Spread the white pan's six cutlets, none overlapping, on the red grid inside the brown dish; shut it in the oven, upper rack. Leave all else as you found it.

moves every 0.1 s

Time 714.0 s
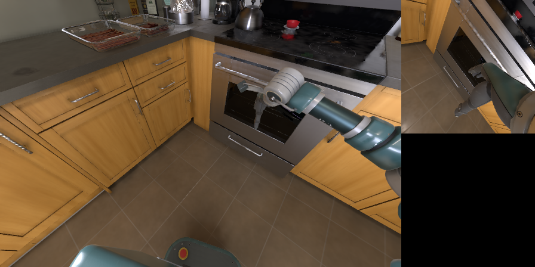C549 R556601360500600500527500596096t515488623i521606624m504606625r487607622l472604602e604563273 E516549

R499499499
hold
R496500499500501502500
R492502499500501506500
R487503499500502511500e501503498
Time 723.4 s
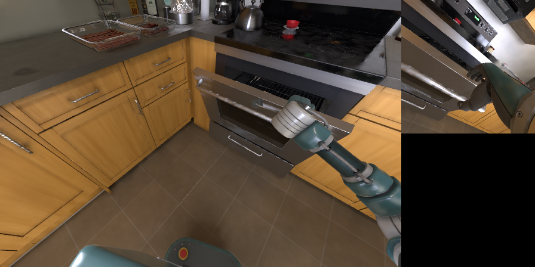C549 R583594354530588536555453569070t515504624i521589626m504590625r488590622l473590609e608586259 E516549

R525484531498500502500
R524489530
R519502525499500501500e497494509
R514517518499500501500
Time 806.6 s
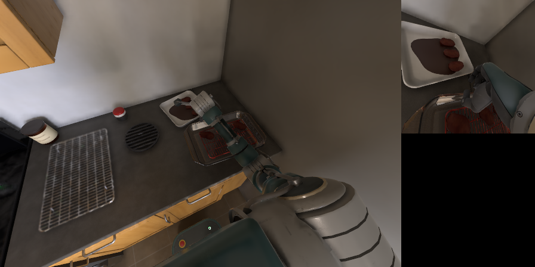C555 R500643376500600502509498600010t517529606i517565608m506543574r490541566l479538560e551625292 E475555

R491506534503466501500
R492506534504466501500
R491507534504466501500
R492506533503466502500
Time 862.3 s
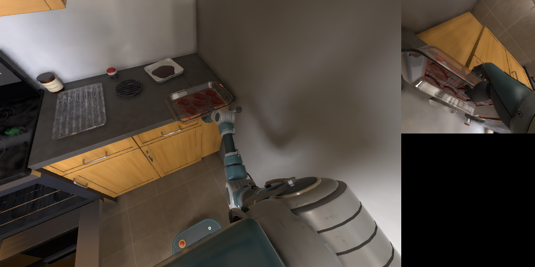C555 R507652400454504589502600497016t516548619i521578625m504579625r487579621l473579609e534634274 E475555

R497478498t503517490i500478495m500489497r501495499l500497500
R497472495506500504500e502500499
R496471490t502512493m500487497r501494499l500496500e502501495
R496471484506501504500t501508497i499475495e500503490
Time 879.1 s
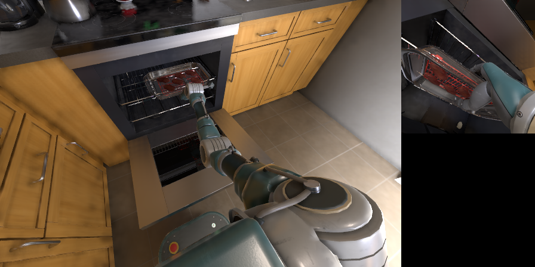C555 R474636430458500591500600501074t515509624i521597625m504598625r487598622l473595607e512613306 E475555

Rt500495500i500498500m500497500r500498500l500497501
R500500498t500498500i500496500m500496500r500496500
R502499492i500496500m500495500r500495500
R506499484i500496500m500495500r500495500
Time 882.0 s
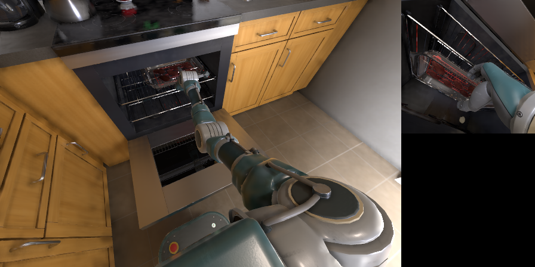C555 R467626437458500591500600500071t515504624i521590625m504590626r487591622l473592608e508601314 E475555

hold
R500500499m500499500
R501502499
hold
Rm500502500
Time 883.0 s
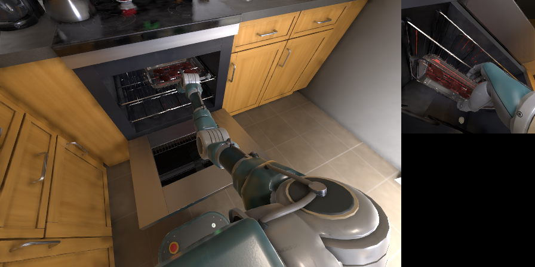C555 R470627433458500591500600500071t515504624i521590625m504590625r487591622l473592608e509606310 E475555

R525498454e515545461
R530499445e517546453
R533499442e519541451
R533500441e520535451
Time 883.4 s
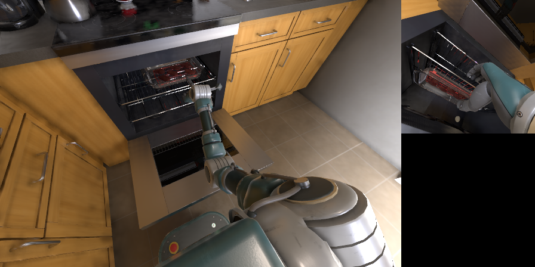C555 R483627411458500591500600500071t515504624i521590625m504590625r487591622l473592608e516624293 E475555

R533500440e521530450
R533501440502498500500e524526448
R533504440503496500500e530523445
R534507440505493500500e538519441
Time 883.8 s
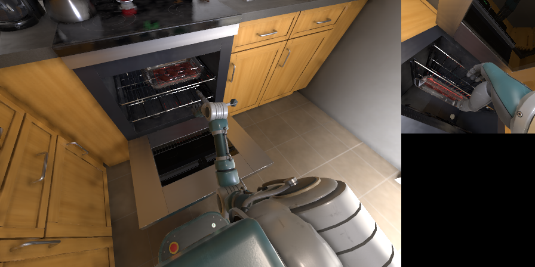C555 R496628387455498589500600502071t515504624i521590625m504590625r487591622l473592608e526635271 E475555

R533511439507490500500e547513436
R533514438509488500500e556506432
R533515438510486500500
R534516438511485500500e574482432
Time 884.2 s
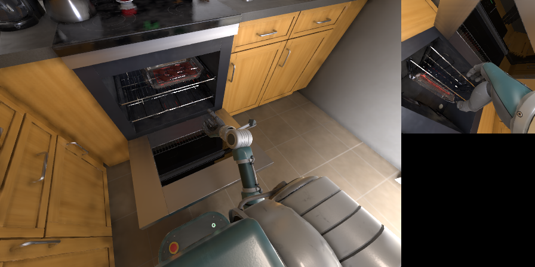C555 R510633362440488579499599514071t515504624i521590625m504590625r487591622l473592608e547638245 E475555

R533516439511485500500e579468436
R531516440510486501500
R529514442509486501500
R528514445509487500500e555450461
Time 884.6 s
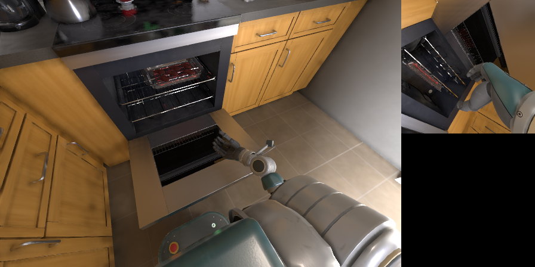C555 R522639338426477564494596527071t515504624i521590625m504590625r487591622l473592608e577623222 E475555

R528515448509487500500e532459464
R528515448509487500500
R530514445510487500500
R531514441511486501500
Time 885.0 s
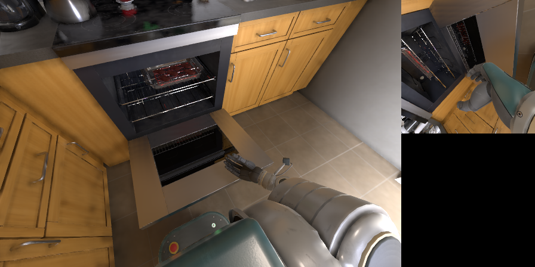C555 R533645318418472549490593536071t515504624i521590625m504590625r487591622l473592608e582610206 E475555

R532514440511485501500
R531514442511486501500
R529514445510487501500
R524512453508488500500
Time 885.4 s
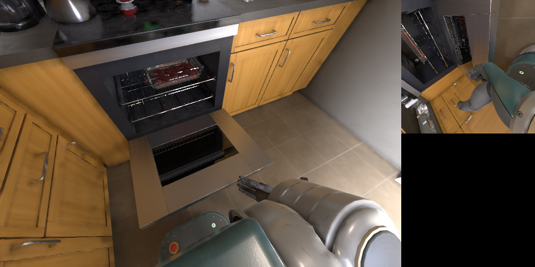C555 R547651291410465527481586547071t515504624i521590625m504590625r487591622l473592608e576605196 E475555

R516508467506491500500
R508505481504494500500
R503503492
hold
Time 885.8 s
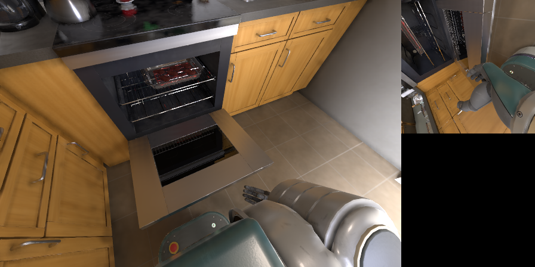C555 R551653284409464519478584550071t515504624i521590625m504590625r487591622l473592608e577604195 E475555

hold
hold
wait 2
R498500502
hold
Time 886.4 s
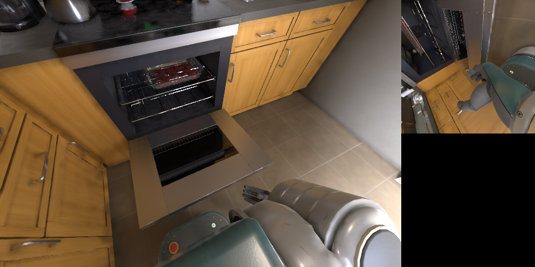C555 R550653284409464519477584550071t515504624i521590625m504590625r487591622l473592608e577604196 E475555

hold
hold
Rt503501501i500502500m500501500l500499501
Rt526514501i501512498m500509501r500503500
Rt550541490i503532489m500527499r499515499l497505498
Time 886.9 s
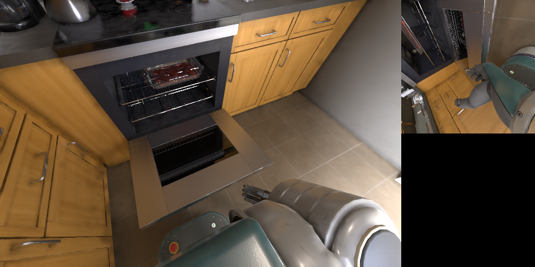C555 R550653284409464519477584550071t532511626i522598624m504596626r487593622l473591609e577604196 E475555

Rt552565471i504542479m500549487r497536490l493516492
Rt524576456i504534480m500550477r496543482l489529480
Rt491564458m500528483r497531483l490526480
Rt485535475i501507493m500511491r498513490
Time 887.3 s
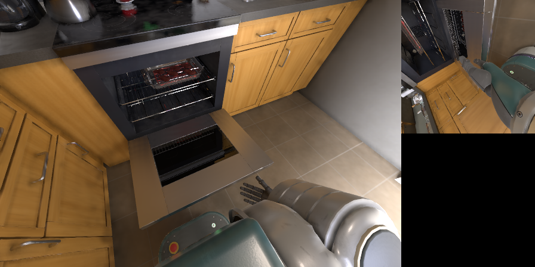C555 R550653284409464519477584550032t567596577i526639603m504648607r483638605l462619591e577604196 E475555

Rt485514492i501503496m500506494r499508492l497505494
Rt492504500i501503496m500505496r499506493l499502497
R499504500t495502500i501504496m500503497l500502497
R499512499r500502498l500503497
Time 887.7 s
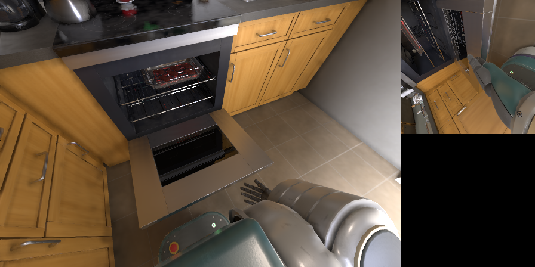C555 R550654284409464519477584550030t557603575i527643597m504653603r482644598l461620589e577605196 E475555

R500523498t501500500
R501534497t499501500i500501498l499502497
R502542497l499502497
R502546496t499500500
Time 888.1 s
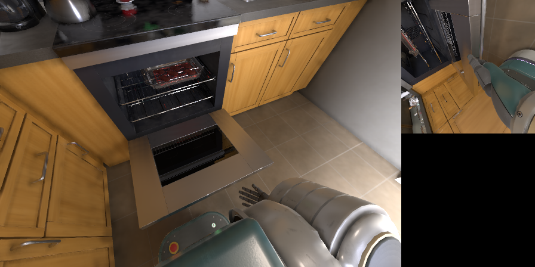C555 R551668283409464519477584550029t556604574i527643598m504653602r483645597l460621587e575611201 E475555

R500543499t501500500i500501498
R497537504t499500500
R493527513
R489516523t499500500
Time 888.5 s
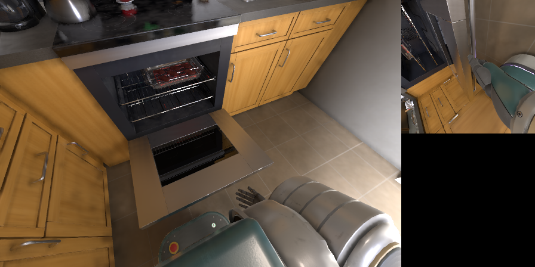C555 R549682286409464519477584550028t555604574i527641600m504653602r483645597l460622587e573619211 E475555

R486509530
R485506532
R487496528500500500500
R491476520501500501500i501502497
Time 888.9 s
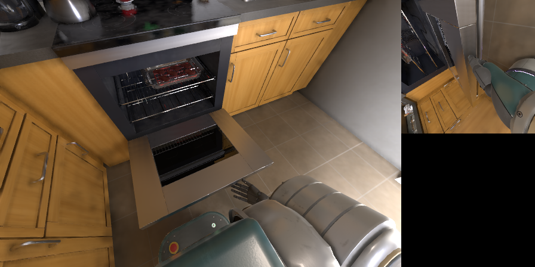C555 R545684295409464519477584549029t554604574i523642598m504653602r483645597l460622587e571624217 E475555

R492455516503500502500t502500500i504502498
R492440515505499503500t504499501i507500500
R492436516506499503500t505498501i509500500e511484484
R492436518507499503500t503499501i511498502e512486490
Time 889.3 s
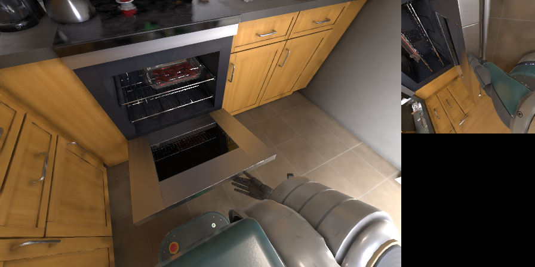C555 R543662300410463521477585548031t555604574i516647592m502654602r483645598l460622587e575617209 E475555

R491437520508499504500i513498503
R489438522508498504500i515497503
R488439524508498504500i516497504
R488440526508499505500t500501500i517496504
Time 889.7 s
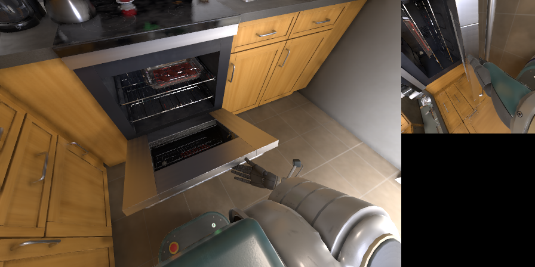C555 R540640308411460520474583550031t556603575i517646593m503653602r483645598l460622587e580611207 E475555

R487441528509499505500t499501500i518496503l500501498
R485443531509499505500t500500499i519496503l500502497
R484445534508499504500t498501500i519497501
R484446535508500504500t499500500i519495503
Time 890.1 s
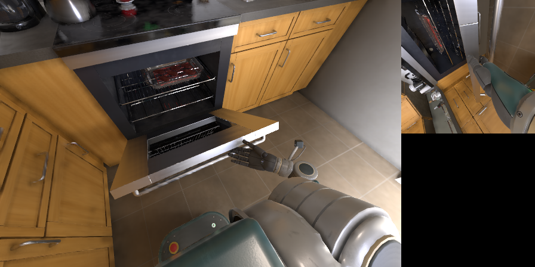C555 R536619319413455518470579553032t556604574i520648589m504653602r483645598l461622587e585611212 E475555

R484447536508500504500t500500501i520495504
R483450538508500504500i521493506
R483453541508500503500t501500500i521492507e514507546
R482456544508501503500i520492508e514505551
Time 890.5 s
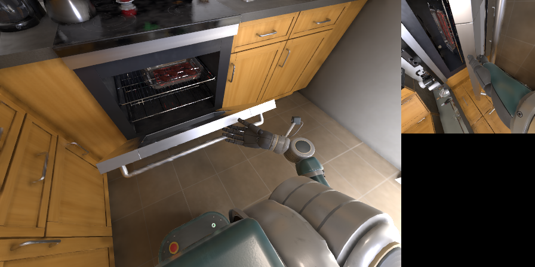C555 R529601333414450515466576555031t556604575i525646591m504653602r483645598l461622587e593612227 E475555

R481458545508501503500i520491508
R480459546t501500500i520491508
R480461547507501502500
R480463548508502503500t501500500i516491507
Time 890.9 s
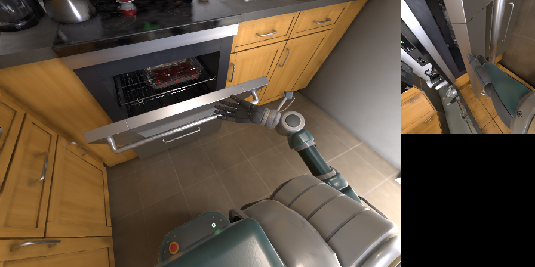C555 R522586350416447514463573557031t557603574i532644594m504653602r483645598l461622587e598610249 E475555

R479467550t499500500
R477470551507501502500i514491507
R477472551506501502500t499500500i511491507
R478474550506501503500i508493506
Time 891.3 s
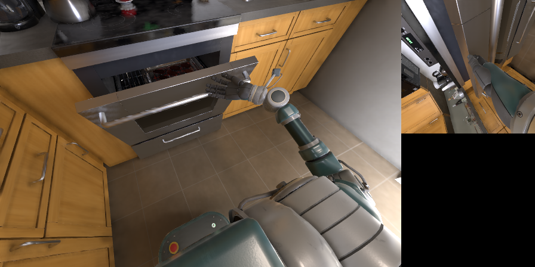C555 R513575370418444512462570561028t556603574i539640598m504653602r483645598l461622587e596607273 E475555

R479477547i505493507
R480482542505500502500i503495505
R482486537504500502500i501497504
R483491533503501502500i499498503
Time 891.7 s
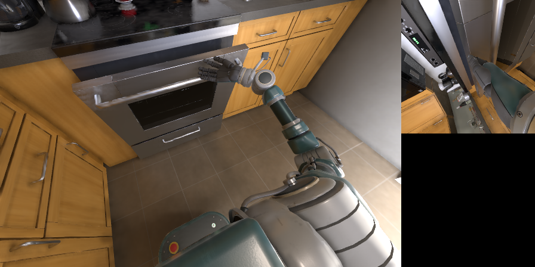C555 R507569385419442510460566563027t556604574i539638602m504653602r483645598l461622587e587606291 E475555

R485492530503501502500i498499501
R486494528i497500501
R486495527502500501500i497501500
R487496524502500501500i496504497
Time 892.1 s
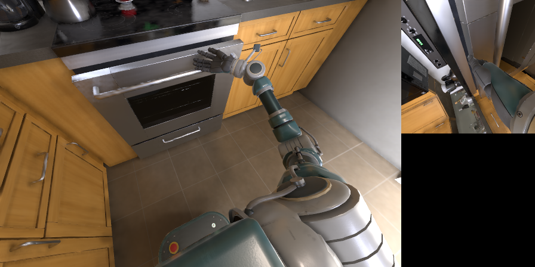C555 R500566399421440509459564565026t556604574i535635605m502653602r483645598l461622586e577606302 E475555

R489498522i495504496l499502498
R491499519501500501500i495505495m503500500
R492499517i494506494
R493499514i495507492l500501499
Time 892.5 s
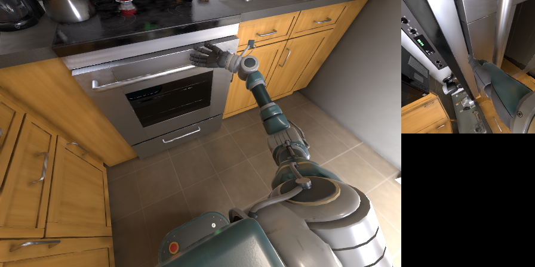C555 R497566407421439508458562566027t556604574i529637604m504654602r483645598l460624585e568605308 E475555

R495499511500500501500i496507492m503500500l501500500
R497500505i495508489m501500500l500499500
R501499497i499505494m499500500l500501499
R503499490l500500499
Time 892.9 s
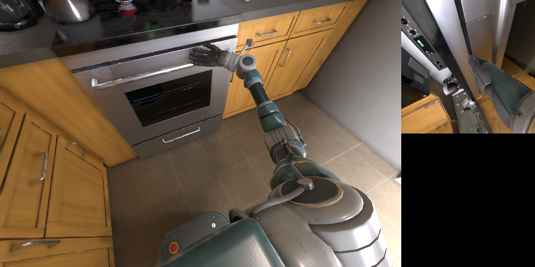C555 R496566408422438508458563565029t556604574i525642599m504653602r483645598l460623585e566604310 E475555

R508499481i502500499e518504487
R514498470i501501498
R517498462i501500499
R517498459i500500499
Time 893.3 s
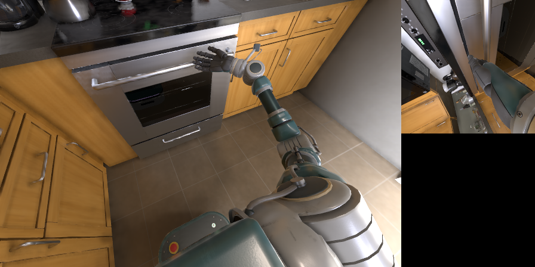C555 R502566396422438509458562566028t556604574i526640601m504653602r483645598l460623585e576606302 E475555

R514499463
R511499472i501504495
R507499483i501505494
hold
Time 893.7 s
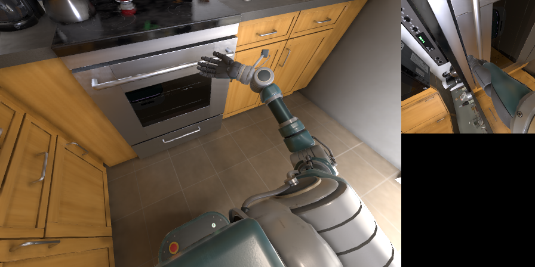C555 R506566386422438509458562566028t556604574i527640601m504653602r483645598l460623585e585607293 E475555

hold
hold
hold
hold
R500498497
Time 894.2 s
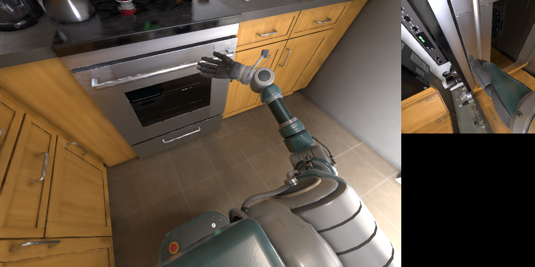C555 R506566387422438508458562566029t556604574i527641601m504653602r483645598l460623585e585607293 E475555

hold
hold
R500499499
hold
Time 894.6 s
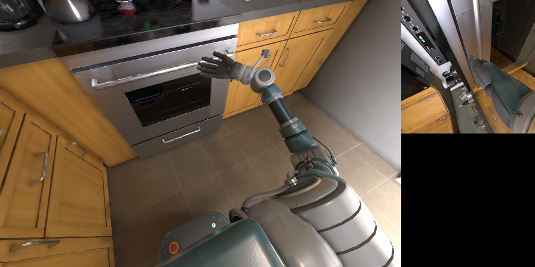C555 R506566386422438508458562566029t556604574i527641600m504653602r483645598l460623585e585607292 E475555

hold
hold
hold
hold
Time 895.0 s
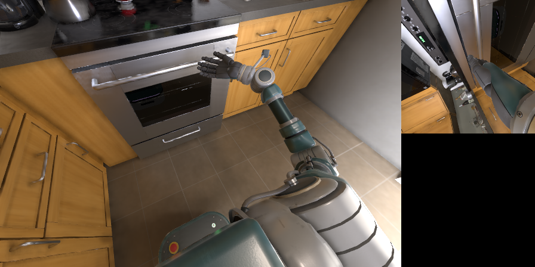C555 R506566386422438508458562566029t556604574i527641600m504653602r483645598l460623585e585607292 E475555

hold
hold
hold
hold
hold
hold
hold
hold
hold
hold
hold
hold
hold
hold
hold
hold
hold
hold
hold
hold
hold
hold
hold
hold
hold
hold
hold
hold
hold
hold
hold
hold
Ri500500499
hold
Ri500500499
Ri500504495
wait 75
Ri500500499
hold
Ri500500499
Ri501504495
hold
hold
hold
hold
hold
hold
hold
hold
hold
hold
hold
hold
hold
hold
hold
hold
hold
hold
hold
hold
hold
hold
hold
hold
hold
hold
hold
hold
hold
hold
hold
done
